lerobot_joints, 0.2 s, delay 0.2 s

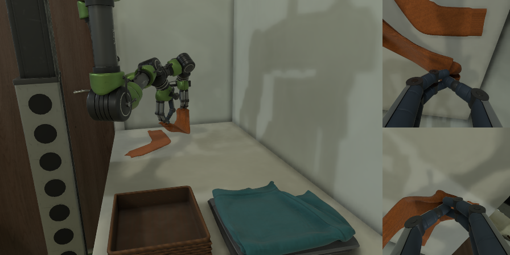R joints -55 -8 116 -19 -72 -151, 328 74 153, 0 0 -100, -90 -44 0, 0, tips 0 -1 141, 12 2 144, -12 3 144. L joints 1 4 104 -40 -98 -107, 489 297 154, 0 0 -100, 12 99 0, 0, tips 0 1 141, 12 -3 144, -12 -3 144. Torso joints 723. Base. Camera -12 -1067 469, 35 89 -28, 93 -38 -3
{"right_j1.pos": -55.2, "right_j2.pos": -8.5, "right_j3.pos": 116.3, "right_j4.pos": -19.0, "right_j5.pos": -72.1, "right_j6.pos": -151.1, "right_grip.pos": 0, "right_thumb_x.pos": 0.0, "right_thumb_y.pos": -0.8, "right_thumb_z.pos": 141.3, "right_index_x.pos": 11.5, "right_index_y.pos": 2.3, "right_index_z.pos": 144.1, "right_middle_x.pos": -11.5, "right_middle_y.pos": 2.9, "right_middle_z.pos": 144.2, "left_j1.pos": 0.8, "left_j2.pos": 3.6, "left_j3.pos": 103.7, "left_j4.pos": -40.0, "left_j5.pos": -98.5, "left_j6.pos": -106.9, "left_grip.pos": 0, "left_thumb_x.pos": 0.0, "left_thumb_y.pos": 1.0, "left_thumb_z.pos": 140.5, "left_index_x.pos": 11.5, "left_index_y.pos": -2.8, "left_index_z.pos": 143.8, "left_middle_x.pos": -11.5, "left_middle_y.pos": -3.1, "left_middle_z.pos": 144.0, "t1.pos": 722.5, "forward.pos": 0.0, "left.pos": 0.0, "turn_left.pos": 0.0}

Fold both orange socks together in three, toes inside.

{"right_j1.pos": -55.6, "right_j2.pos": -9.3, "right_j3.pos": 117.3, "right_j4.pos": -19.0, "right_j5.pos": -72.4, "right_j6.pos": -151.1, "right_grip.pos": 0, "right_thumb_x.pos": 0.0, "right_thumb_y.pos": 13.4, "right_thumb_z.pos": 132.7, "right_index_x.pos": 11.5, "right_index_y.pos": -11.6, "right_index_z.pos": 137.1, "right_middle_x.pos": -11.5, "right_middle_y.pos": -9.9, "right_middle_z.pos": 137.8, "left_j1.pos": 0.5, "left_j2.pos": 2.5, "left_j3.pos": 105.0, "left_j4.pos": -40.1, "left_j5.pos": -99.0, "left_j6.pos": -106.4, "left_grip.pos": 0, "left_thumb_x.pos": 0.0, "left_thumb_y.pos": -12.8, "left_thumb_z.pos": 132.5, "left_index_x.pos": 11.5, "left_index_y.pos": 9.2, "left_index_z.pos": 137.7, "left_middle_x.pos": -11.5, "left_middle_y.pos": 10.4, "left_middle_z.pos": 137.0, "t1.pos": 722.5, "forward.pos": 0.0, "left.pos": 0.0, "turn_left.pos": 0.0}
